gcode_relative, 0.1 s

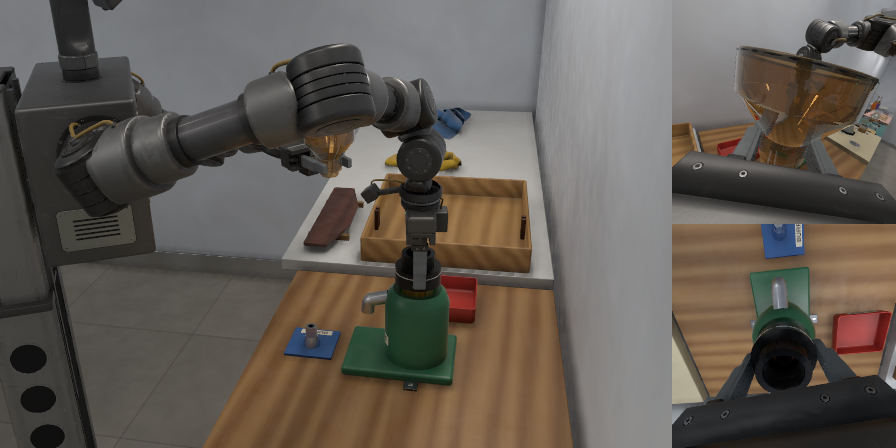R 558 -304 966, 0 0 -100, 35 94 0, 77. L 505 23 1050, 34 -94 0, -94 -34 0, 50. Base. Camera 134 -1313 1553, 24 88 -42, 96 -28 -2

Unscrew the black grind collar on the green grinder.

T1 G91 G1 X-0.6 Y-0.5 Z0.1 A0.0 B0.0 C12.9 S66.1
T2 G91 G1 X0.0 Y0.0 Z0.0 A0.0 B0.0 C0.0 S40.0
